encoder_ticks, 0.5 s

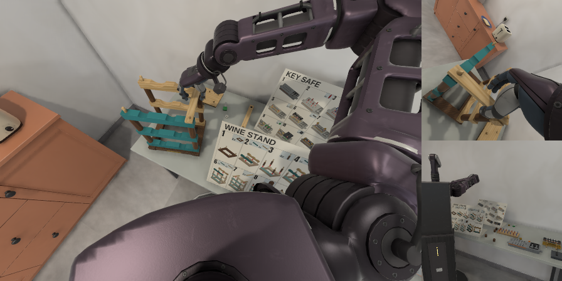R joints 113 43 -115 119 89 -38 7, 457 -41 294, 13 -6 -99, 37 93 -1, 38, tips 13 14 105, 20 64 106, 5 65 105, -8 34 55, -18 33 50. Torso joints 722. Base. Camera 113 -16 643, 44 -10 -89, -23 -97 0
3339,2535,734,3399,3056,1614,2125,38,13,14,105,20,64,106,5,65,105,-8,34,55,-18,33,50,722,0,0,2048

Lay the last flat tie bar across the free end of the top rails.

3343,2714,699,3398,3125,1594,1952,38,12,13,104,20,65,105,5,65,105,-8,34,55,-18,33,50,722,0,0,2048
